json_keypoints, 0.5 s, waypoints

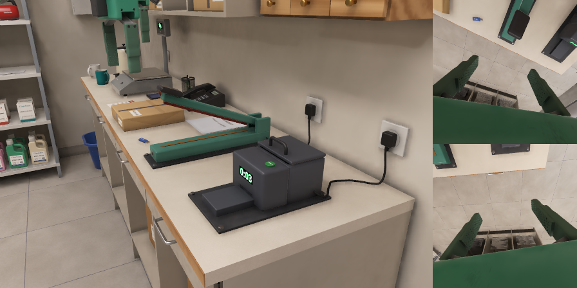R 374 -294 1249, 0 0 -100, 0 -100 0, 104. L 549 19 1272, 0 0 -100, 0 -100 0, 104. Base. Camera 100 -1005 1359, 54 75 -37, 81 -59 -2
{"right": {"points": [374.4, -294.2, 1368.9, 374.4, -232.2, 1248.9, 374.3, -356.2, 1249.0]}, "left": {"points": [549.0, 19.0, 1392.1, 549.3, -43.2, 1272.2, 549.2, 80.8, 1271.9]}, "base": [0.0, 0.0, 0.000]}

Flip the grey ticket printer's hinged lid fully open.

{"right": {"points": [373.7, -294.8, 1368.9, 373.7, -232.8, 1248.9, 373.6, -356.8, 1248.9]}, "left": {"points": [548.6, 18.1, 1391.8, 548.7, -44.1, 1271.9, 548.6, 79.9, 1271.7]}, "base": [58.4, -3.8, 0.227]}
